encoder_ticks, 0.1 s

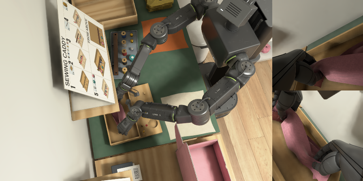R joints 84 -7 -94 38 -117 51 -138, 691 85 30, 4 1 -100, 97 24 4, 0, tips 14 37 102, 18 50 105, 3 50 105, -11 46 103, -23 47 92. L joints 97 30 -117 67 65 -53 75, 702 243 30, 4 1 -100, -92 -39 -4, 0, tips 14 -36 102, 17 -49 105, 4 -46 105, -10 -43 102, -23 -45 92. Torso joints 613. Base. Camera 674 594 1458, -7 -35 -93, -95 30 -4
3002,1963,981,2485,717,2634,483,0,14,37,102,18,50,105,3,50,105,-11,46,103,-23,47,92,3149,2387,715,2805,2789,1440,2906,0,14,-36,102,17,-49,105,4,-46,105,-10,-43,102,-23,-45,92,613,0,0,2048

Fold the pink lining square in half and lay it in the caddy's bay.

2994,1944,985,2442,727,2622,456,0,14,42,100,18,46,103,3,48,104,-11,46,103,-23,48,92,3137,2378,717,2782,2791,1449,2898,0,14,-41,101,17,-44,103,4,-44,104,-10,-44,102,-23,-45,92,613,0,0,2048
